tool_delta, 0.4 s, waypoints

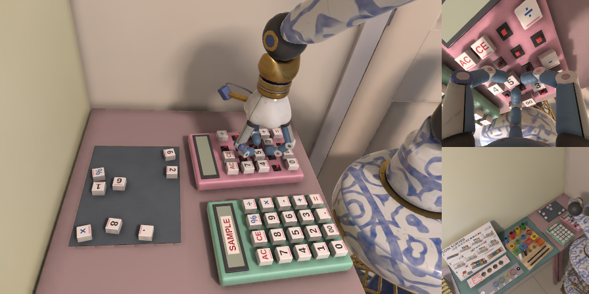R 130 463 514, 1 100 0, 78 0 62, 25, tips 0 -21 133, 15 9 131, -18 12 133. Base. Camera 505, 7 67 74, 99 -11 0

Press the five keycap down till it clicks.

R498500495500500500496t500506500i498499502m504497500 B500500500
